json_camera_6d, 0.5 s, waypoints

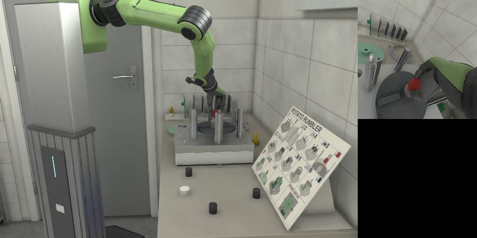R 164 -35 1464, 4 93 38, 65 -31 70, 30, tips 15 23 124, 24 67 125, 6 69 124, -10 43 56. Base. Camera 1360, -2 -95 -30
{"arm": {"position": [0.164, -0.035, 1.464], "rotation": [-0.762, -0.215, 0.611, 0.646, -0.311, 0.697], "gripper": 0.030, "thumb": [0.015, 0.023, 0.124], "index": [0.024, 0.067, 0.125], "middle": [0.006, 0.069, 0.124], "ring": [-0.010, 0.043, 0.056]}, "base": [0.000, 0.000, 0.000]}

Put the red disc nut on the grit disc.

{"arm": {"position": [0.164, -0.016, 1.470], "rotation": [-0.762, -0.215, 0.610, 0.646, -0.311, 0.697], "gripper": 0.015, "thumb": [0.018, 0.048, 0.117], "index": [0.022, 0.053, 0.121], "middle": [0.006, 0.059, 0.121], "ring": [-0.010, 0.043, 0.056]}, "base": [0.000, 0.000, 0.000]}
